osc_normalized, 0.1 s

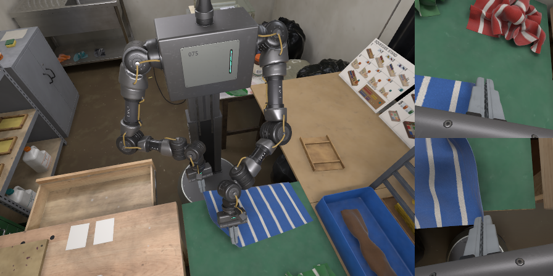R 385 -114 912, 41 1 -91, 13 -99 5, 2. L 633 -35 912, 68 -6 -73, -1 -100 8, 2. Base. Camera 858 -161 1864, -62 11 -77, 22 97 -4

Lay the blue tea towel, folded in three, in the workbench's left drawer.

[0.012, -0.012, 0.055, -0.033, -0.013, 0.055, 1.00, -0.013, 0.051, 0.056, -0.036, 0.008, 0.079, 1.00, 0.000, 0.000, 0.000]
